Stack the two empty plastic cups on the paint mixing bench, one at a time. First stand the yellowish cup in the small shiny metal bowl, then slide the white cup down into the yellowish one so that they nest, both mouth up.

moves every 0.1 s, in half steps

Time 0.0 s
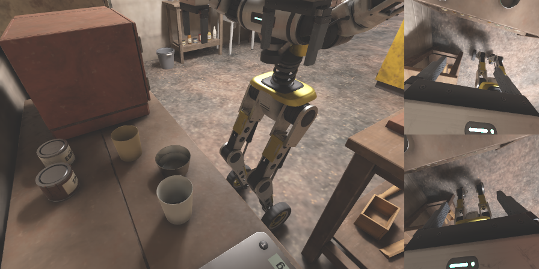C538 R493549446500600500451500587110e469505514 L542538365500600500451500587110e614491365

hold
L504512498
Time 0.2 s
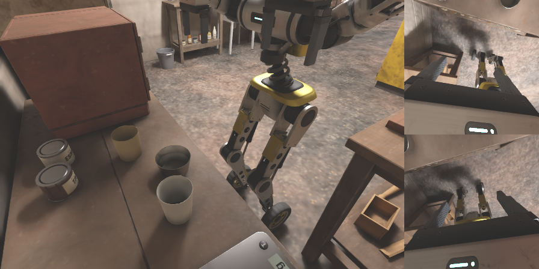C538 R493549446500600500451500587110e469505514 L542538365500600500451500587110e614491365

L511528494499500501500
L524552486497500506500
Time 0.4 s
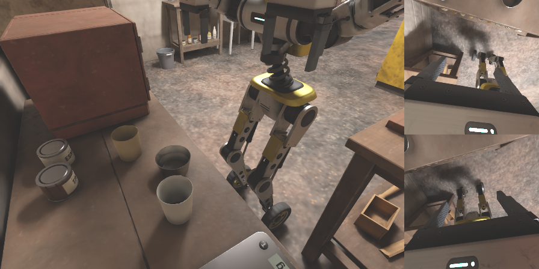C538 R493549446500600500451500587110e469505514 L543540365499600500451500587110e615493364

L535576480495500509500
L535580480495500509500
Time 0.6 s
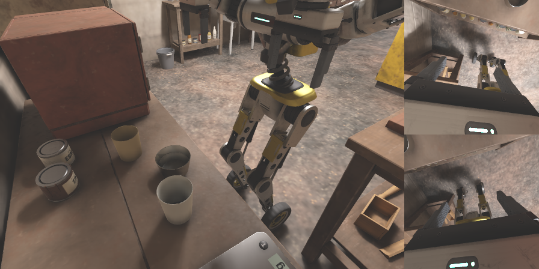C538 R493549446500600500451500587110e469505514 L547551362495600497451500587110e620500361

L529568483495500509500
L525558488495500509500
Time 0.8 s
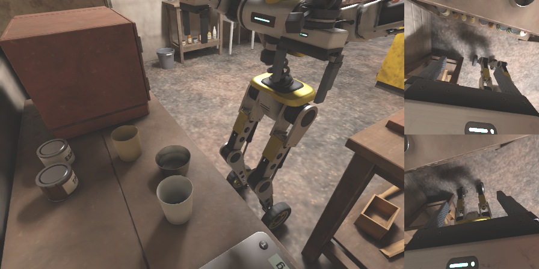C538 R493549446500600500451500587110e469505514 L550557361492600496451500587110e625509358

L522556488495500509500e535580489
L517558488495500509500e534544507
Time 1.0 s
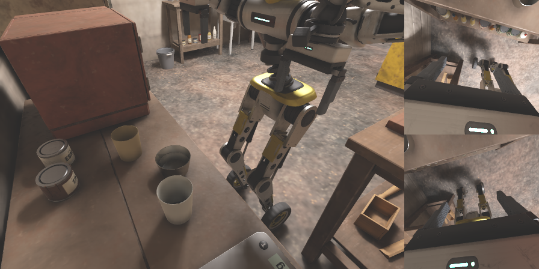C538 R493549446500600500451500587110e469505514 L552563359488599494451500587110e629519356

L512560490495500509500
L512562490495500509500
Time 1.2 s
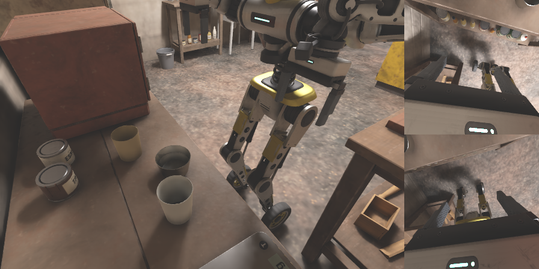C538 R493549446500600500451500587110e469505514 L553570358485599492451500587110e633520359

L488566492493500510500
L453570497493500513500
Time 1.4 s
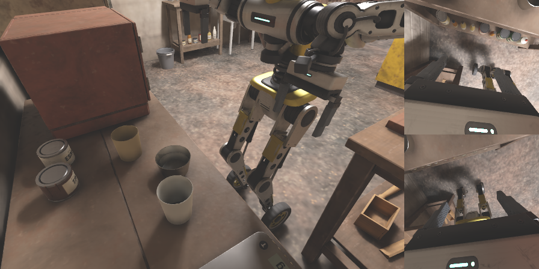C538 R493549447500600500451500587110e469505514 L551577358481598489451500587110e634519360

L427556505493500513500
L418528511495500511500
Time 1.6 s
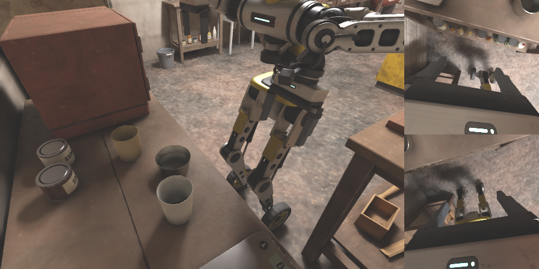C538 R493549446500600500451500587110e469505514 L543583358477596487451500587110e629527354

L413510514493498510500e402658447
L403506516493498510500e377642464
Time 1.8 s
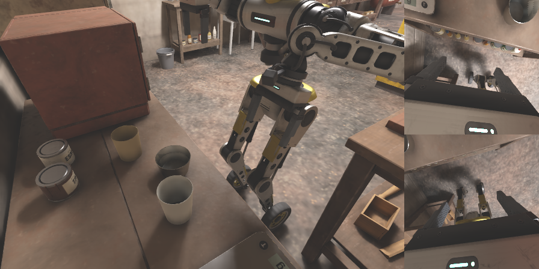C538 R493549446500600500451500587110e469505514 L534583360473595485450500587110e619544348

L390502521495500509500
L388502523
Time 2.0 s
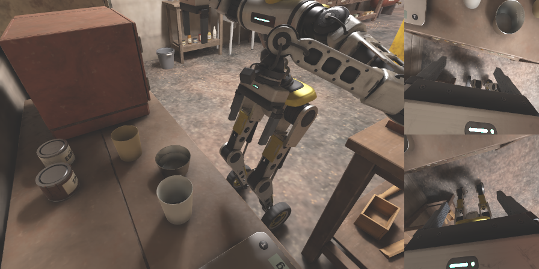C538 R493549446500600500451500587110e469505514 L522584362471594484450500587110e604556346

L389502525499502501500e364544504
L390502523e379516510
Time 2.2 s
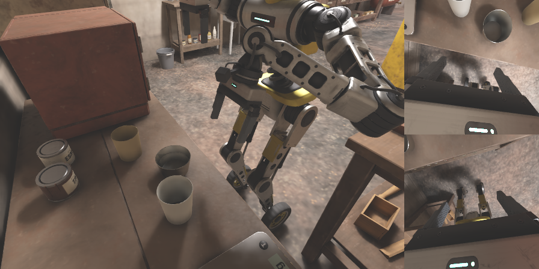C538 R493549446500600500451500587110e469505514 L510584364471594483451500587110e589562346

L390502523e393496512
L390504523e399488517
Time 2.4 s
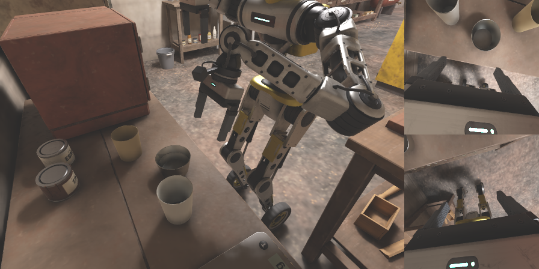C538 R493549446500600500451500587110e469505514 L501584366471594483451500587110e577562348

L392502522e402490526
L392504522e405496534
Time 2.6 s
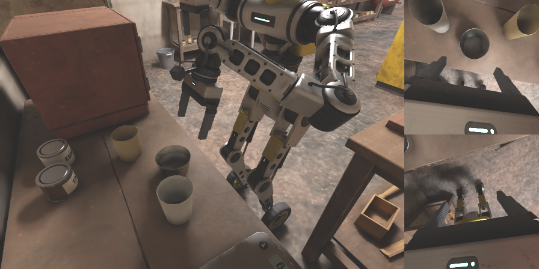C538 R493549446500600500451500587110e469505514 L487584369471594483451501587110e566561350

L390504523e407490541
L389504522e411488548
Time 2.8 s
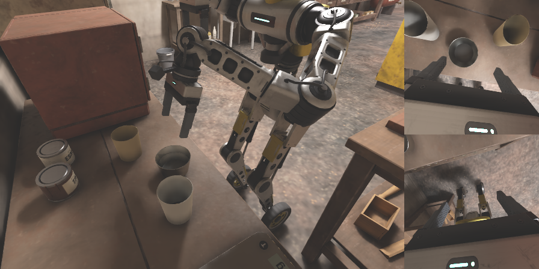C538 R493549446500600500451500587110e469505514 L475585372471594483451501587110e556560355

L390502521e414484554
L390504521e417478559
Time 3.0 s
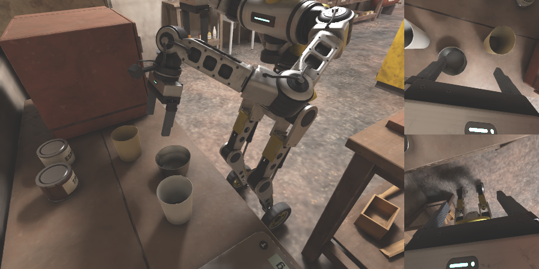C538 R493549446500600500451500587110e469505514 L463585374471594483451501587110e546558361

L392506522
L392510522
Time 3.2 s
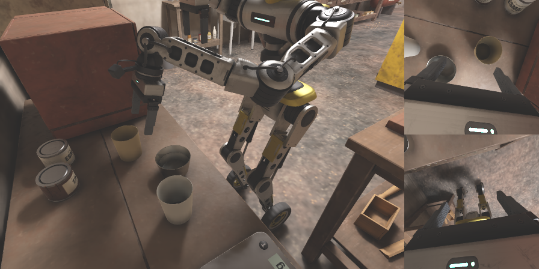C538 R493549446500600500451500587110e469505514 L452585376471594483451501587110e537555368

L400520519
L424532514
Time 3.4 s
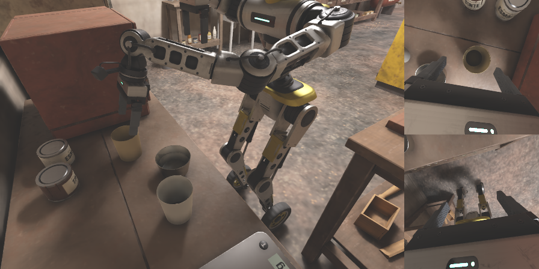C538 R493549446500600500451500587110e469505514 L442588378471594483451501587110e529551377

L452538507
L477528501
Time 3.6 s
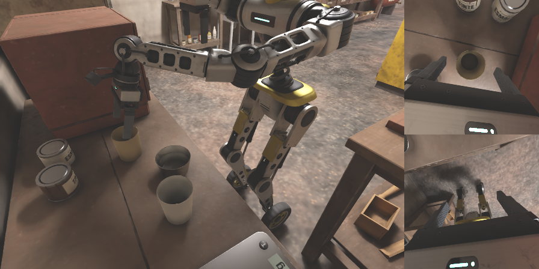C538 R493549446500600500451500587110e469505514 L438591379471594483451501587110e525550383

L493516499
hold
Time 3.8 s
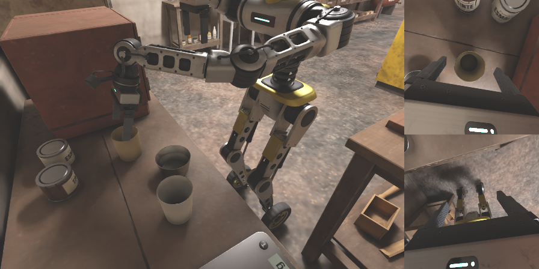C538 R493549446500600500451500587110e469505514 L437592379471594483451500587110e525550384

hold
hold
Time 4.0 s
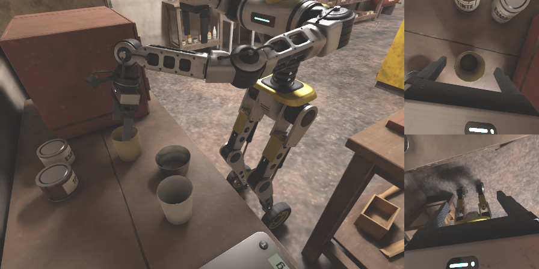C538 R493549446500600500451500587110e469505514 L437593379470594483451500587110e525551384

L500516500
L503530500
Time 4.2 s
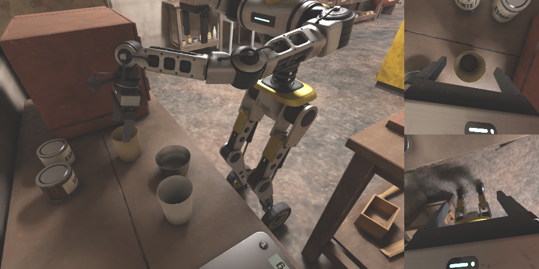C538 R493549446500600500451500587110e469505514 L437594379470594483451500587110e525551384

L503540500
L503538500
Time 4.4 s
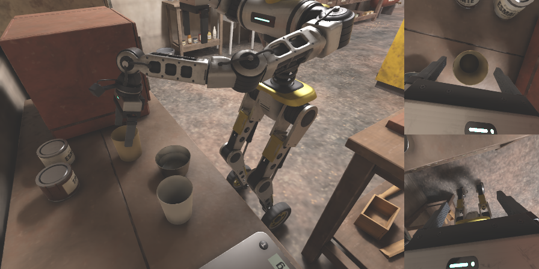C538 R493549446500600500451500587110e469505514 L438598379470594483451500587110e526553384

L501528501
L500514500
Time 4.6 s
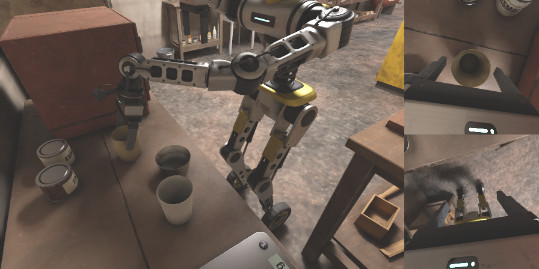C538 R493549446500600500451500587110e469505514 L438601379470594483451500587110e526555384

L500504500
hold
